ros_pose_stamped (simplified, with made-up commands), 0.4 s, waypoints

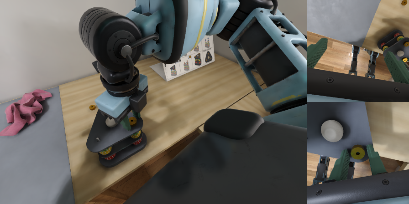R 385 -112 151, 0 0 -100, 37 -93 0, 34. L 515 185 387, 0 0 -100, 0 -100 0, 110. Base. Head -38 48. Camera 207 -48 426, 53 -41 -75, -61 -79 0
right_pose: {position: {x: 0.3854, y: -0.1118, z: 0.1511}, orientation: {x: 0.982, y: 0.190, z: -0.001, w: 0.002}}
right_gripper: {position: 0.0343}
left_pose: {position: {x: 0.5153, y: 0.1854, z: 0.3873}, orientation: {x: 1.000, y: 0.001, z: 0.000, w: 0.001}}
left_gripper: {position: 0.1100}
base: {forward: 0.0000, left: 0.0000, turn_left: 0.000}
head: {pan: -0.661, tilt: 0.841}

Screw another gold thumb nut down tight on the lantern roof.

right_pose: {position: {x: 0.3857, y: -0.1118, z: 0.1512}, orientation: {x: 0.804, y: 0.594, z: -0.004, w: 0.000}}
left_pose: {position: {x: 0.5151, y: 0.1853, z: 0.3876}, orientation: {x: 1.000, y: 0.001, z: 0.001, w: 0.001}}
